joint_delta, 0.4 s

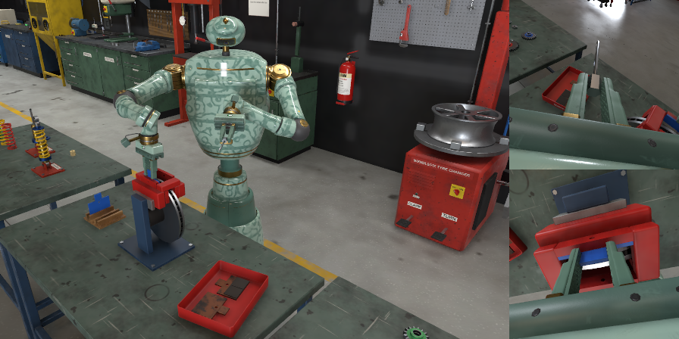R joints 84 33 -79 73 -141 113 44, 573 -236 319, 6 -5 -100, -66 -75 0, 32. L joints 60 19 -63 119 32 -110 -82, 545 41 451, 94 -9 -32, -9 -100 0, 18. Torso joints 402. Base. Camera 1907 192 960, -91 -3 -42, -3 100 0

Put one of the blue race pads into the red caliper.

R502500500500500501499518 L500500500500500500500483 B500500500
